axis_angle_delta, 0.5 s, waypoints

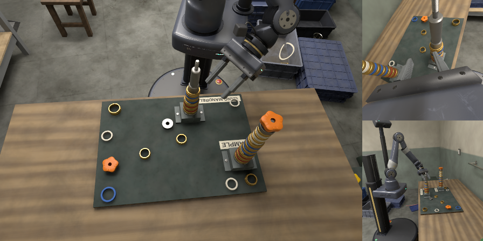R 434 83 182, 57 -52 -63, -67 -74 0, 54. Base. Camera 820 31 674, -47 -5 -88, -18 98 4

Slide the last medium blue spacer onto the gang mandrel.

position: 8.5 -1.5 5.5; rotation: 0.36 -0.55 -0.75 6.4
base: 0.0 0.0 0.0
